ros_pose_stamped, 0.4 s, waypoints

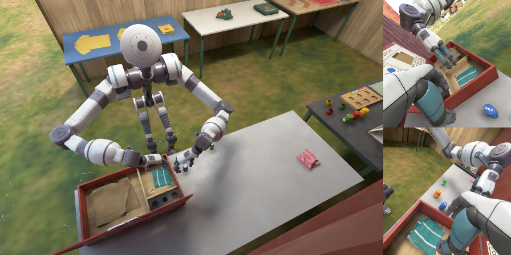R 641 -138 208, -1 -3 -100, -1 100 -3, 75, tips 21 10 153, 30 106 154, 5 106 154. L 709 34 207, 10 -3 -99, 0 100 -3, 60, tips 21 -18 153, 30 -98 154, 6 -98 155. Base. Camera 1276 -157 1369, -57 24 -78, 38 92 0
right_pose: {position: {x: 0.6413, y: -0.1382, z: 0.2080}, orientation: {x: 0.005, y: -1.000, z: 0.016, w: 0.004}}
right_gripper: {position: 0.0755}
right_thumb: {thumb_x: 0.0213, thumb_y: 0.0102, thumb_z: 0.1535}
right_index: {index_x: 0.0299, index_y: 0.1058, index_z: 0.1543}
right_middle: {middle_x: 0.0055, middle_y: 0.1063, middle_z: 0.1544}
left_pose: {position: {x: 0.7092, y: 0.0342, z: 0.2069}, orientation: {x: 0.001, y: 0.999, z: -0.016, w: 0.048}}
left_gripper: {position: 0.0601}
left_thumb: {thumb_x: 0.0207, thumb_y: -0.0179, thumb_z: 0.1530}
left_index: {index_x: 0.0302, index_y: -0.0982, index_z: 0.1544}
left_middle: {middle_x: 0.0059, middle_y: -0.0985, middle_z: 0.1546}
base: {forward: 0.0000, left: 0.0000, turn_left: 0.000}

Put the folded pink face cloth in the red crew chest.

right_pose: {position: {x: 0.6413, y: -0.1376, z: 0.2079}, orientation: {x: 0.004, y: -1.000, z: 0.017, w: 0.000}}
right_gripper: {position: 0.0751}
right_thumb: {thumb_x: 0.0214, thumb_y: 0.0103, thumb_z: 0.1535}
right_index: {index_x: 0.0302, index_y: 0.1059, index_z: 0.1537}
right_middle: {middle_x: 0.0062, middle_y: 0.1070, middle_z: 0.1551}
left_pose: {position: {x: 0.7090, y: 0.0344, z: 0.2065}, orientation: {x: 0.001, y: 0.999, z: -0.017, w: 0.048}}
left_gripper: {position: 0.0602}
left_thumb: {thumb_x: 0.0209, thumb_y: -0.0182, thumb_z: 0.1530}
left_index: {index_x: 0.0301, index_y: -0.0985, index_z: 0.1544}
base: {forward: 0.0014, left: 0.0140, turn_left: 0.000}
